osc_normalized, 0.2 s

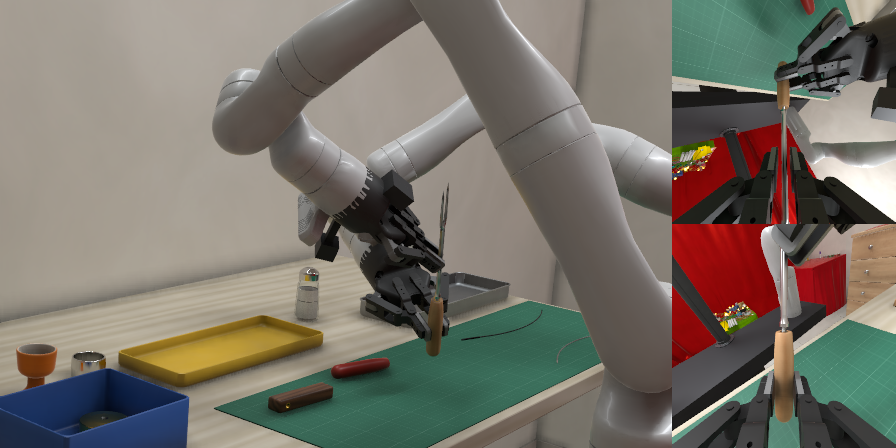R 419 21 98, -76 51 -40, 62 74 -25, 18. L 400 99 210, -48 -67 -56, 48 -74 47, 13. Camera -153 1389 501, 46 -87 -18, -87 -48 7

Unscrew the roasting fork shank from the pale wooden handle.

[0.000, 0.000, 0.000, 0.000, 0.000, 0.000, 1.00, 0.007, -0.028, 0.019, 0.101, -0.253, -0.499, 0.70]
